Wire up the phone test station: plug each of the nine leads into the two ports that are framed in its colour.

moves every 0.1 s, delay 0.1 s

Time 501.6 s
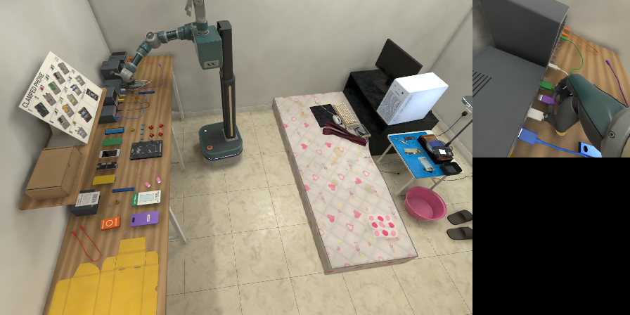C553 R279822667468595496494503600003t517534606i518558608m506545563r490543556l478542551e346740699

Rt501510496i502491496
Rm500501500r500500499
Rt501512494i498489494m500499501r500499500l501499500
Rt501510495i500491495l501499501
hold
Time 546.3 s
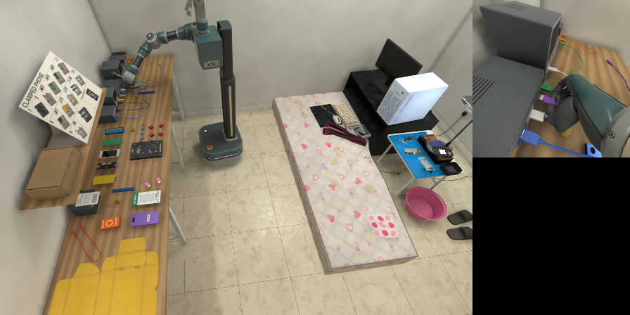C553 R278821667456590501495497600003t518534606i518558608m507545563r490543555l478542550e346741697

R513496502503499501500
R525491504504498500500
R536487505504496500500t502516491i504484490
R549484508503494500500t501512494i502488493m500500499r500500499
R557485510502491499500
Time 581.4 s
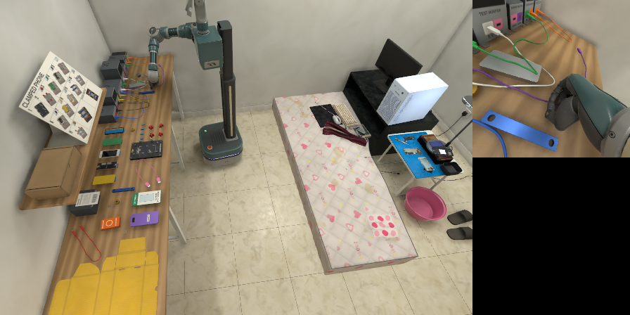C553 R324828675473596499488498599000t518539606i519552608m507544566r490540559l479540553e348740718

R503501500m500500497l500501498
R503498500m500501498
R505492500m500501498r499501499
R508484501l500501499
R512476502t501507496i502493495r500502499
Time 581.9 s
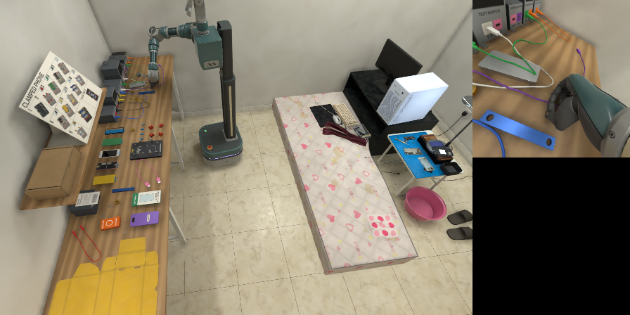C553 R325825675474597498488498599000t518539606i519551608m507545563r490541556l478541551e348739719

R517470504t500505498i501495497
R521467505
R525466505t499505497e501478511
R526466505t500506497i501494496e500471506
R527466505t501507496i502493495
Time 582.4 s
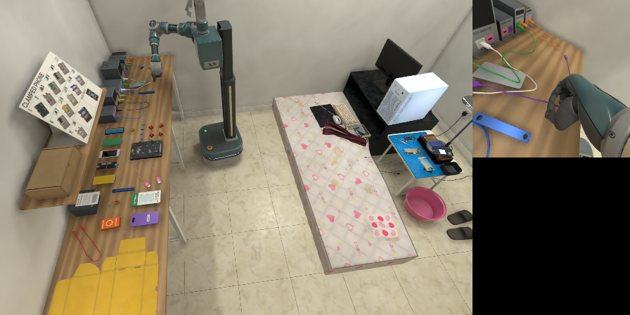C553 R336809678473596498488499599000t518539607i519551609m507545563r490543556l478542551e349728724

R528467506t501508495i502492494e502467503
R529469507t500509495i500491494
R527473508t499510494
R526481509i502490493
R523494510
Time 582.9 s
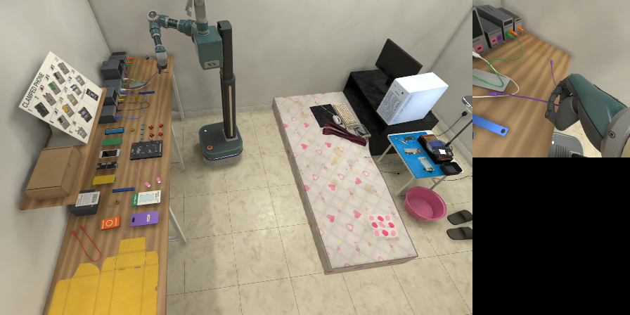C553 R349795682473596498488499599000t518539607i519551608m507545563r490543556l478542551e350717728

R521508511t501507496i502493495r499501500
R517521512t500505498i500495497
R514531512
R510535511t498505497m500500501l500500501
R507536510
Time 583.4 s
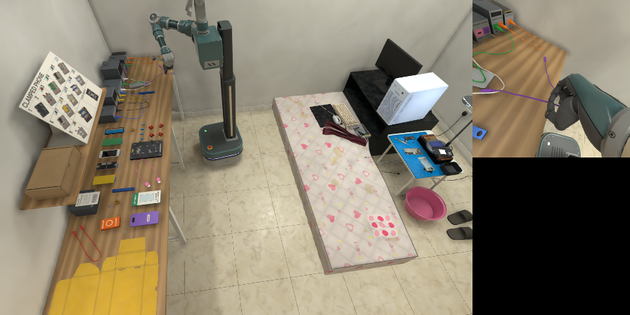C553 R357807688474596498488499599000t517539607i519551609m507545563r490543556l478542551e350725729

R504534508
R502533506r500499500
R501530505i501494496
R501527504i501495496
R500521504
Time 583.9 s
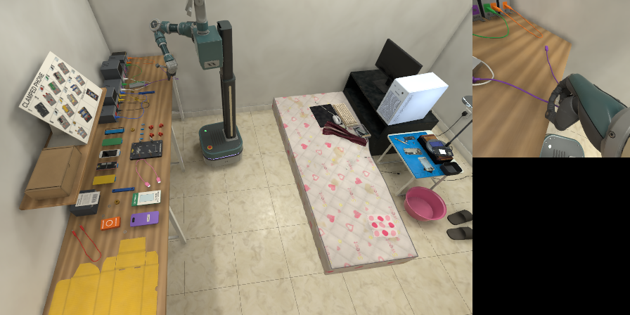C553 R358822691474596498488499599000t517539607i519551609m507545563r490543556l478542551e351735729

R500514502
R501507501
hold
R501500500
hold
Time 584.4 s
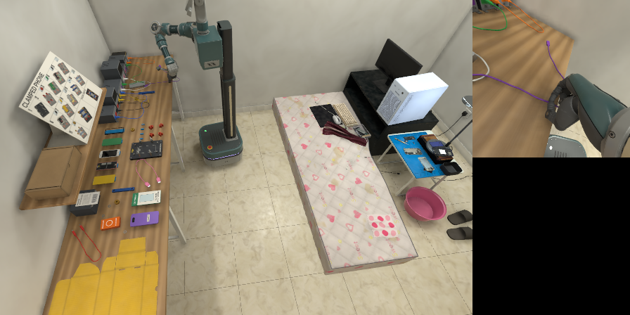C553 R358826692474596498487499599000t517539606i519552608m507545563r490543556l478542551e351738729

hold
hold
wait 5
R503496499500499499500
R505492500500498499500
R509486502500497498500
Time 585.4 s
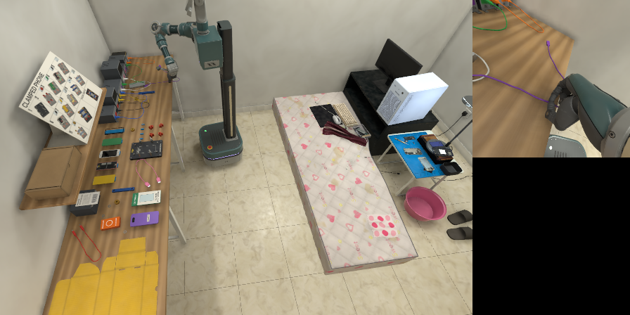C553 R358825692474597498487499599000t517539606i519552608m507545563r490543556l478542551e351737730

R512482504501496497500
R515480508501495496500
R516482512501494495500
R518488517501493495500
R518495520502493496500
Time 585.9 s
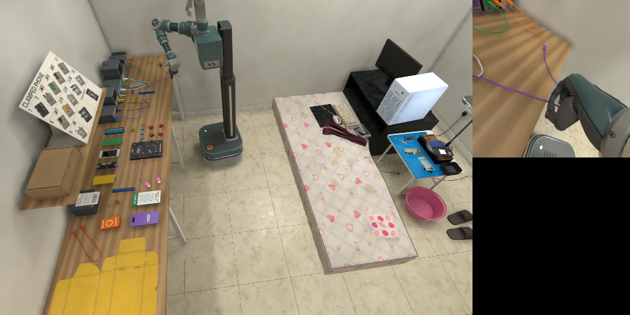C553 R365817696481598496478499598000t517539606i519552608m507545563r490543556l478542551e354731737

R517501521502492497500
R514506521501492497500
R511511520501493498500e514505525
R509514519500493499500e518510528
R506514517500494500500e520513527
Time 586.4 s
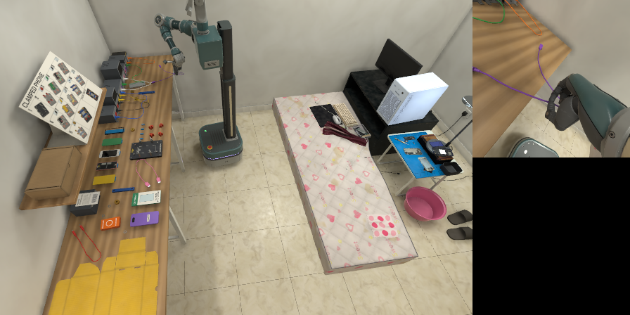C553 R372819707487599496466499594000t517539606i519552608m507545563r490543556l478542551e360733748

R505512514500495500500e520512525
R503509510500496500500e517509518
R502506506500497501500e511505512
Re507503508
hold
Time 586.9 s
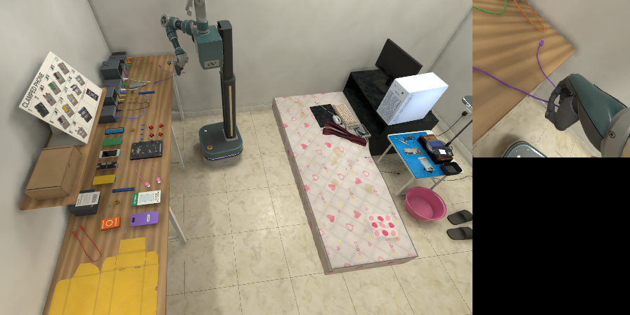C553 R374824713487599495458499591000t517539606i519552608m507545563r490543556l478542551e367737756

hold
R501500500
hold
hold
hold
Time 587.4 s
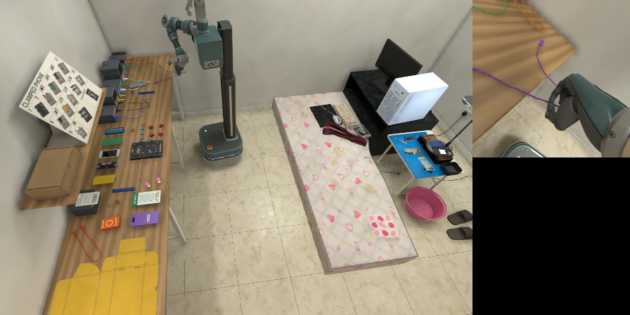C553 R374824713487599495458499591000t517539606i519552608m507545563r490543556l478542551e367737756

hold
R500502498
R499505497e502505502
R498506496e503508501
R498506497e503507502
Re503504502
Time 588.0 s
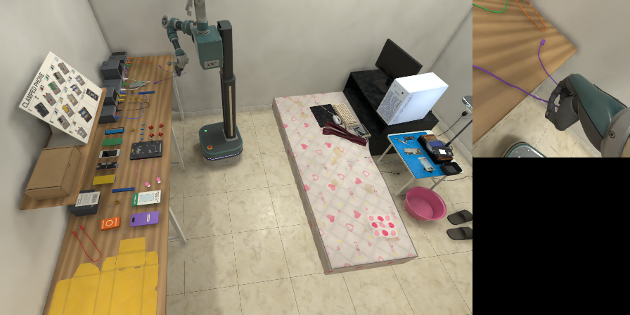C553 R373827712487599495459499591000t517539606i519552608m507545563r490543556l478542551e367740756

R500501498
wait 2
Ri501495497
Rt500502499i500499498m500500502r500500502l501499502
Rt500496499i499506499m500500504r500498506l501499503
Rt500493500i499510499m500500507r500498508l501498504
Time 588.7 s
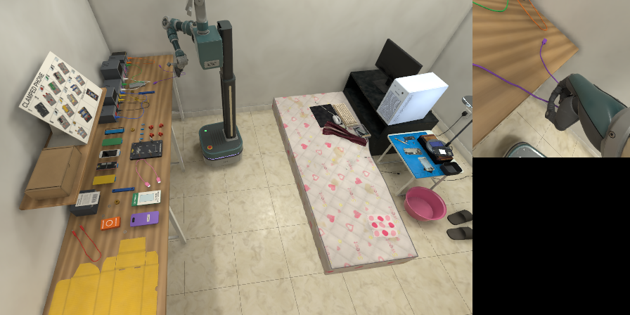C553 R372827712487599495459499591000t517539606i519552608m507545564r490542558l478541552e367740756

Rt500492501i499510500m500499505l501498506
Rt500495501m499500503r500500504
Rm499500502r500500502
Rm500500504
Rm500500502l500500501
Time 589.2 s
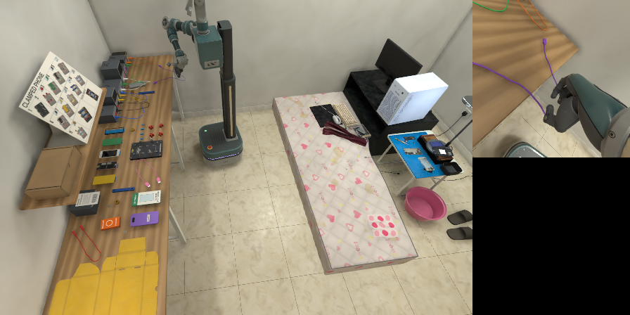C553 R372827712487599495459499591008t517531607i518563608m506544571r490540566l479539559e367740756

Rm500500502
Rm500500501
hold
hold
hold
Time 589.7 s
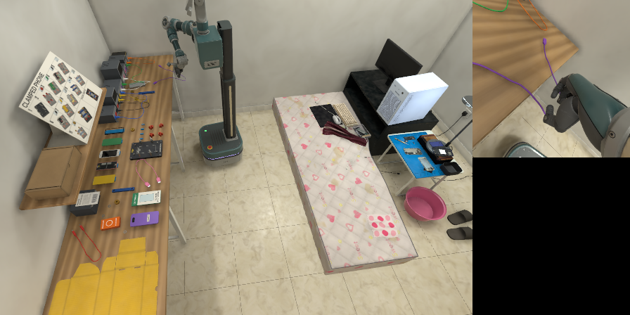C553 R372827712487599495459499591008t517531607i518563608m506544574r490540566l479539560e367740756

R500496499501500500500
R499492499t500498500i499502500
R495486496
R491481494499499502500t500497500i500502500
R484476490498497504500
